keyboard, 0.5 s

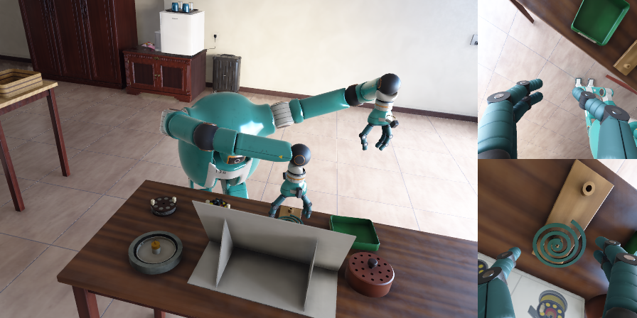R 216 739 982, -1 100 0, 95 1 30, 116, tips 0 -67 146, 12 66 147, -12 66 147. L 529 553 1181, 0 100 0, -96 0 -29, 45, tips 0 32 145, 12 -30 147, -12 -30 147. Base. Camera 1633, 3 47 88, 100 -6 0

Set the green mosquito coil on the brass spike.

R> d4 f23 s4
